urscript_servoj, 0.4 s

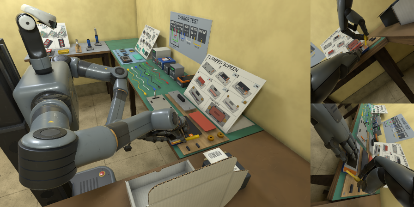R joints 85 106 -100 133 72 -24 -16, 545 -293 855, 44 -24 -87, 45 89 -1, 5, tips 16 34 123, 24 55 125, 6 55 124, -13 42 57. L joints 82 4 -99 99 23 -99 122, 447 -206 764, 36 0 -93, -93 -1 -36, 28, tips 57 -103 74, 33 -143 96, 6 -153 101, -22 -144 97. Torso joints 502. Base. Camera 228 -766 1398, 30 78 -55, 93 -36 0
servoj([1.4886, 1.8473, -1.7440, 2.3166, 1.2493, -0.4224, -0.2796]) # right
rq_move(242) # right
set_thumb([0.016, 0.034, 0.123]) # right
set_index([0.024, 0.055, 0.125]) # right
set_middle([0.006, 0.055, 0.124]) # right
set_ring([-0.013, 0.042, 0.057]) # right
servoj([1.4311, 0.0622, -1.7228, 1.7266, 0.4046, -1.7277, 2.1243]) # left
rq_move(180) # left
set_thumb([0.057, -0.103, 0.074]) # left
set_index([0.033, -0.143, 0.096]) # left
set_middle([0.006, -0.153, 0.101]) # left
set_ring([-0.022, -0.144, 0.097]) # left
set_torso([0.502])
set_base([0.000, 0.000, 0.0000])

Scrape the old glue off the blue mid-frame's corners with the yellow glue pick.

servoj([1.4746, 1.8313, -1.7510, 2.2911, 1.2540, -0.4045, -0.2947]) # right
rq_move(255) # right
set_thumb([0.022, 0.070, 0.105]) # right
set_index([0.022, 0.035, 0.116]) # right
set_middle([0.006, 0.037, 0.114]) # right
set_ring([-0.013, 0.041, 0.057]) # right
servoj([1.4219, 0.0665, -1.7155, 1.7232, 0.4231, -1.7088, 2.1161]) # left
rq_move(220) # left
set_index([0.033, -0.141, 0.098]) # left
set_middle([0.006, -0.143, 0.111]) # left
set_ring([-0.022, -0.143, 0.099]) # left
